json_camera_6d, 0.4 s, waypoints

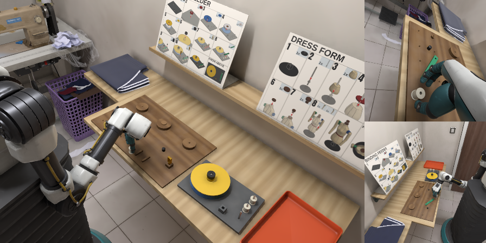R -208 98 1188, -7 75 66, -31 -64 70, 37, tips 15 21 125, 24 73 126, 7 73 125, -10 40 66, -21 39 60. Base. Camera 919, 8 -75 -66
{"arm": {"position": [-0.208, 0.098, 1.188], "rotation": [-0.947, 0.157, -0.280, -0.313, -0.642, 0.700], "gripper": 0.037, "thumb": [0.015, 0.021, 0.125], "index": [0.024, 0.073, 0.126], "middle": [0.007, 0.073, 0.125], "ring": [-0.010, 0.040, 0.066], "little": [-0.021, 0.039, 0.060]}, "base": [0.000, 0.000, 0.000]}

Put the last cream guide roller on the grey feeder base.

{"arm": {"position": [-0.210, 0.110, 1.198], "rotation": [-0.948, 0.150, -0.281, -0.309, -0.647, 0.697], "gripper": 0.024, "thumb": [0.015, 0.028, 0.125], "index": [0.024, 0.066, 0.126], "middle": [0.007, 0.067, 0.125], "ring": [-0.010, 0.041, 0.065], "little": [-0.022, 0.040, 0.059]}, "base": [0.000, 0.000, 0.000]}
